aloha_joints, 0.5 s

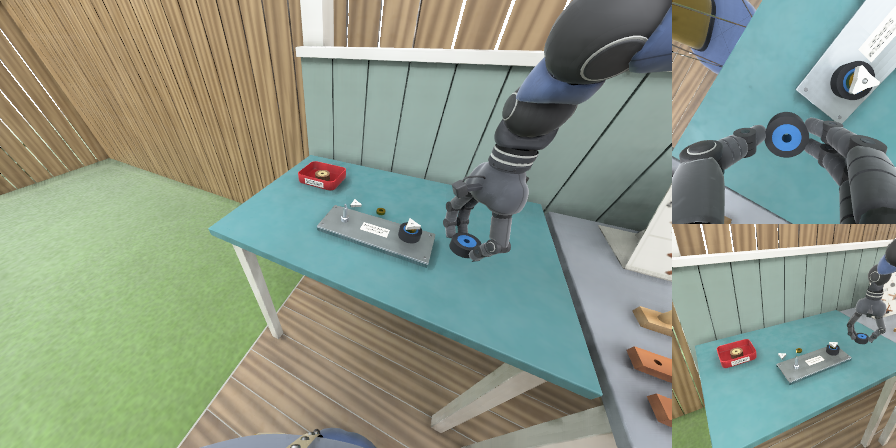R joints 140 42 -118 135 -71 30 159, 531 -197 108, 0 -1 -100, 94 33 0, 49, tips 0 -34 177, 15 36 179, -15 37 179. Torso joints 449. Camera 136 12 454, 74 16 -65, 20 -98 0
[2.448, 0.733, -2.063, 2.352, -1.233, 0.531, 2.783, 0.32, 0.000, -0.034, 0.177, 0.015, 0.036, 0.179, -0.015, 0.037, 0.179, 0.449]

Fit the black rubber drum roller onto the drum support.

[2.429, 0.574, -2.014, 2.232, -1.189, 0.584, 2.507, 0.22, 0.000, -0.018, 0.172, 0.015, 0.024, 0.177, -0.015, 0.025, 0.177, 0.451]
